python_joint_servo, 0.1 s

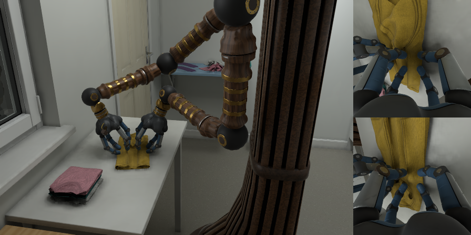R joints 20 47 -83 69 61 -101 79, 577 -62 832, -40 -12 -91, 81 -50 -30, 46, tips 0 -33 179, 33 0 179, 0 33 179, -33 0 179. L joints 46 -8 -92 102 -30 -89 103, 478 -90 831, 41 12 -91, -42 -86 -30, 47, tips 0 33 179, 33 0 179, 0 -33 179, -33 0 179. Torso joints 509. Base. Camera 85 1178 1521, 17 -91 -38, -98 -18 -1
right.servo_j([0.353, 0.816, -1.446, 1.206, 1.058, -1.770, 1.378])
right.gripper.move(0.046)
right.move_thumb(0.000, -0.033, 0.179)
right.move_index(0.033, 0.000, 0.179)
right.move_middle(0.000, 0.033, 0.179)
right.move_ring(-0.033, 0.000, 0.179)
left.servo_j([0.805, -0.138, -1.599, 1.773, -0.521, -1.545, 1.800])
left.gripper.move(0.047)
left.move_thumb(0.000, 0.033, 0.179)
left.move_index(0.033, 0.000, 0.179)
left.move_middle(0.000, -0.033, 0.179)
left.move_ring(-0.033, 0.000, 0.179)
torso.move(0.509)
base.move(0.000, 0.000, 0.000)

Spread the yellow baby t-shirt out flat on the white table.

right.servo_j([0.350, 0.813, -1.446, 1.197, 1.055, -1.762, 1.374])
right.move_index(0.034, 0.000, 0.179)
left.servo_j([0.808, -0.127, -1.610, 1.764, -0.511, -1.542, 1.814])
left.gripper.move(0.046)
left.move_thumb(0.000, 0.032, 0.179)
